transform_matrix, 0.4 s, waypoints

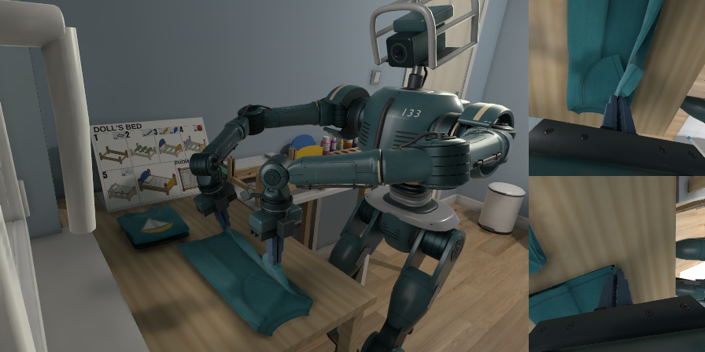R 499 -236 823, -32 -1 -95, -95 -1 32, 4. L 529 40 873, -4 0 -100, -100 0 4, 3. Base. Camera 952 547 1312, -56 -75 -35, -81 59 5
right matrix: 0.007 -0.947 -0.321 0.499 -1.000 -0.006 -0.006 -0.236 0.004 0.321 -0.947 0.823; gripper: 0.004
left matrix: 0.003 -0.999 -0.044 0.529 -1.000 -0.003 0.002 0.040 -0.002 0.044 -0.999 0.873; gripper: 0.003
base: 0.000 0.000 0.000

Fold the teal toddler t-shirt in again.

right matrix: 0.008 -0.932 -0.361 0.504 -1.000 -0.004 -0.011 -0.236 0.009 0.361 -0.932 0.819; gripper: 0.006
left matrix: -0.005 -1.000 -0.005 0.554 -1.000 0.005 -0.001 0.040 0.001 0.005 -1.000 0.854
